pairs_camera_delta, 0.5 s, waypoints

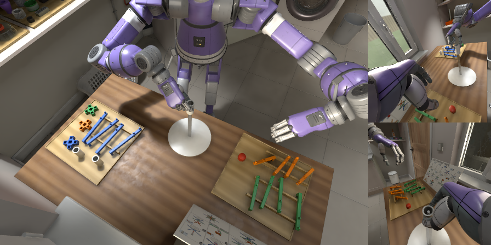R 21 -66 791, 54 33 78, 22 84 -50, 13, tips 15 27 124, 15 66 125, 6 45 63, -11 44 55. L 317 21 680, -17 33 93, 94 -24 25, 45, tips 15 -17 124, 21 -77 125, 4 -77 125, -12 -78 122. Base. Camera 918, -1 -51 -86

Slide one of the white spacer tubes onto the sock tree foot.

R: position x=+1 y=+77 z=+128 rotation rx=+0.0 ry=+0.0 rz=+0.1 grip=-13 thumb thumb_x=+1 thumb_y=+14 thumb_z=-4 index index_x=+2 index_y=-14 index_z=-4 ring ring_x=+0 ring_y=+0 ring_z=+0 | L: position x=+0 y=+0 z=+0 grip=+1 thumb thumb_x=+0 thumb_y=+0 thumb_z=+0 index index_x=+0 index_y=+0 index_z=+0 middle middle_x=+0 middle_y=+0 middle_z=+0 ring ring_x=+0 ring_y=+0 ring_z=+0 | base forward=+0 left=+0 turn_left=+0.0
